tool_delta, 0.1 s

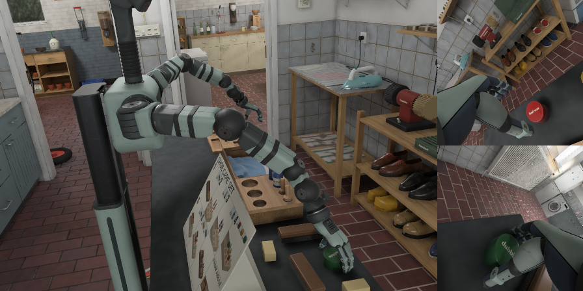R 272 700 795, -1 100 0, 58 1 -81, 81, tips 13 -10 103, 18 87 105, 3 89 105, -11 90 103. L 134 625 1775, 0 100 0, -94 0 -35, 72, tips 12 3 104, 18 -82 106, 3 -82 106, -11 -82 103. Base. Camera 728, -3 39 92, 100 8 0

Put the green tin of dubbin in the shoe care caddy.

R500500500500500500496t500504501i500493501m500495500r500496500 L500500500500500500499t500500500i500500500m500500500r500500500 B500500500
